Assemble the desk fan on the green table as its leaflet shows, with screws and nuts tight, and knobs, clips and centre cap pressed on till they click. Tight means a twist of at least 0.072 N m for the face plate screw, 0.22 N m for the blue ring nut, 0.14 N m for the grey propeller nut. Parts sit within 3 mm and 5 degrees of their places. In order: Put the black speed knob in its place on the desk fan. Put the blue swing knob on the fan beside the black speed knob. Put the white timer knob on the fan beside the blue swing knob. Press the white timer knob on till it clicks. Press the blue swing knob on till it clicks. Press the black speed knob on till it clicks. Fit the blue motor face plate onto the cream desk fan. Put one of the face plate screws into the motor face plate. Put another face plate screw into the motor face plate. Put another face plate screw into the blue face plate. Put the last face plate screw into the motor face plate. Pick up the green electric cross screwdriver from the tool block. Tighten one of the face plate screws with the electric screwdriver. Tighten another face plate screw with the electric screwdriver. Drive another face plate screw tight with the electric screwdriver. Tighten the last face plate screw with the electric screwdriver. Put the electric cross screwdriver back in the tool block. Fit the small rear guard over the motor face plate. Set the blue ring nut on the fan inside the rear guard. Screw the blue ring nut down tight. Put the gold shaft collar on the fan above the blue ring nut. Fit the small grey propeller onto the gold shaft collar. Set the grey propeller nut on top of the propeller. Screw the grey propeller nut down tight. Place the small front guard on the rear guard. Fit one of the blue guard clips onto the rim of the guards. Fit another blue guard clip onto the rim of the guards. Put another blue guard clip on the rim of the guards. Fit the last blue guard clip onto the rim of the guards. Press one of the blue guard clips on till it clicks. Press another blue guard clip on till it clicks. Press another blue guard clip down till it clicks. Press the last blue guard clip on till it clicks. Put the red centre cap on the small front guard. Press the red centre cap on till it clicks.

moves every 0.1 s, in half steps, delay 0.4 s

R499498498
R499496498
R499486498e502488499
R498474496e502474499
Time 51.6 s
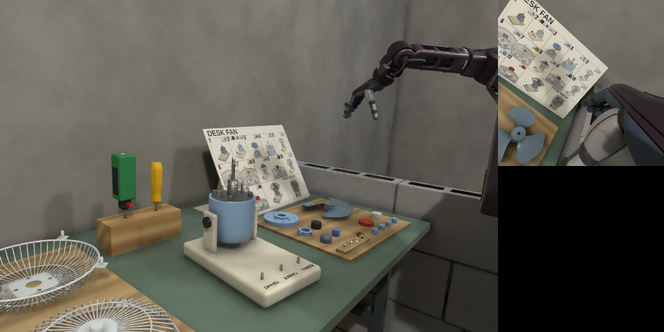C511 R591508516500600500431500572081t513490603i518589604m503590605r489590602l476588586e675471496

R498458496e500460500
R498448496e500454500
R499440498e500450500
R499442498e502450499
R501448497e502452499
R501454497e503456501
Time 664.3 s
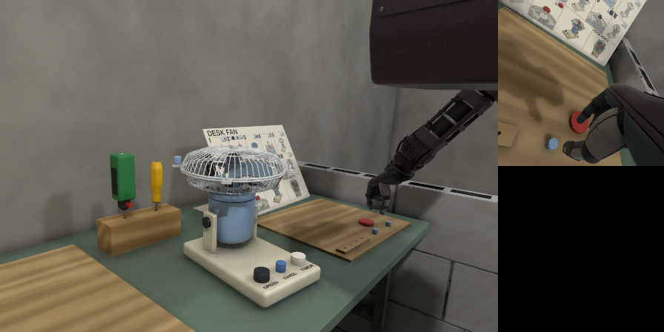C511 R596572475500600499460501592017t513519605i513560605m505537562r491534555l482533550e636474428

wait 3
R498496501
hold
R498496501
hold
hold
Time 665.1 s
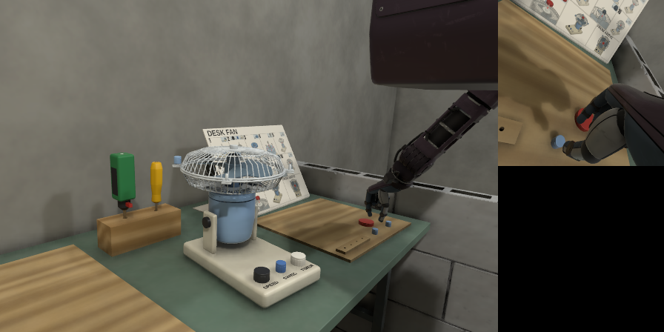C511 R596574475500600500460500592017t513519605i513560605m505537562r491534555l482533550e635477428

hold
R499512494
R502524490
R502538488
R502540490
R499536494
R498526496
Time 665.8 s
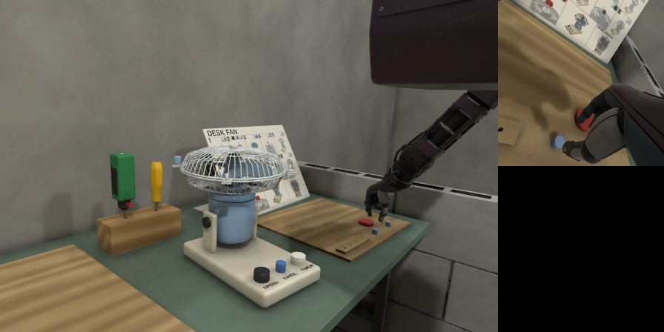C511 R596576475500600500460500592017t513519605i513560605m505537562r491534555l482533550e635478427

R499514498
R499504498
hold
hold
Rt500506500i500495500
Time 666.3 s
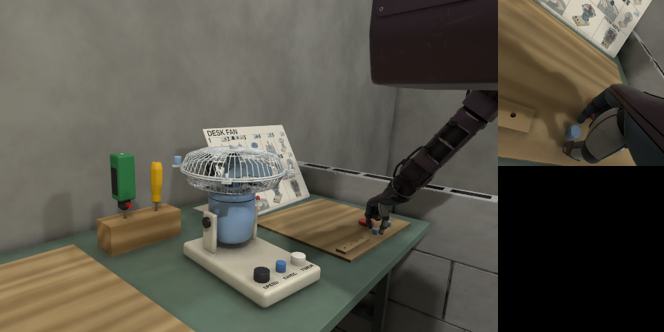C511 R596583474500600500460500592017t513519605i513560605m505537562r491534555l482533550e633484426

hold
Rt500506500i500495500
Rt499506500i500495500
Rt500506500i501495500
Rt500506500i501495500
Rt500502499i500498499
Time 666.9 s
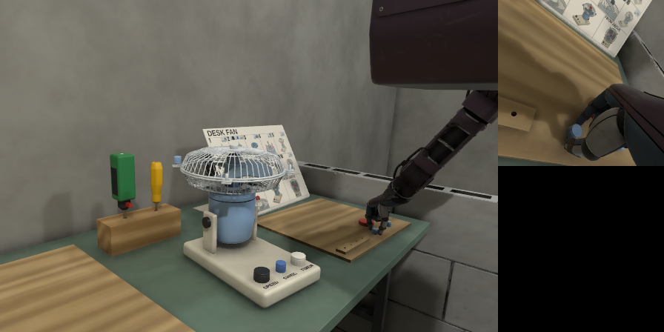C511 R596584474500600500460500592009t513525605i513556605m505537562r491534555l482533550e633484426

Rt501507498i501493498m500500499l500500499
Rt501512496i501488496m500500497r500500498l500500498
Rt501514495i502486496l501500498
R497486499m500500497r500500498l501500498
R497464499t501514495i502486495m500500497r500500498l501501498
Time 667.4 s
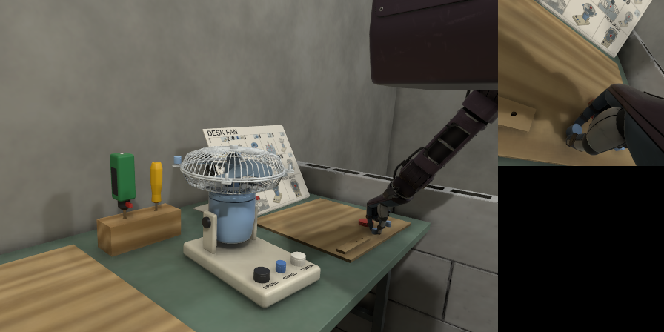C511 R596584474500600500460500592004t513528605i513553605m505537562r491534555l482533550e633484426

R485436495500496500500r500500498e517446510
R467414488500490500500m500500497r500500498l500500498
R446402480500484500500
R433402474500480500500t502514495m500500498r500500498l500500498
R425402471500478500500m500500498r500500498
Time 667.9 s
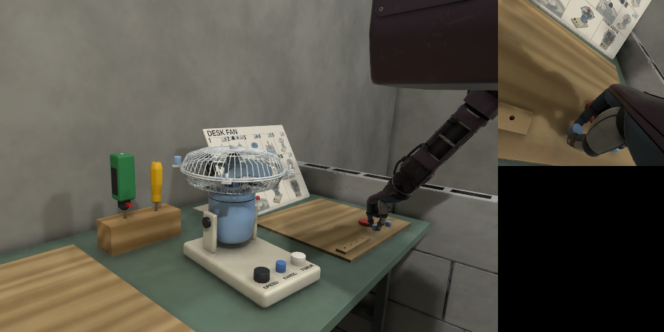C511 R596578473500600500459500591002t512529604i513551605m505537557r492534552l482534547e635479427

R422404470500476500500
R420404471498476501500m500500498r500501498l500501498
R420404471498476501500
R420406471498478501500e495468509
R420404471500476500500e487466514
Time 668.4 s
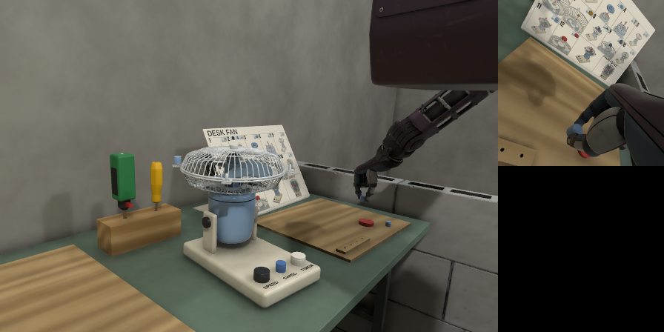C511 R581555468500600501446499584003t513529604i513551605m505537554r492534549l482534545e639466428

R420404471500476500500m500501499r500501499
R423406472500476500500
R422406470500478500500
R421406468499478498500
R416412462500476500500
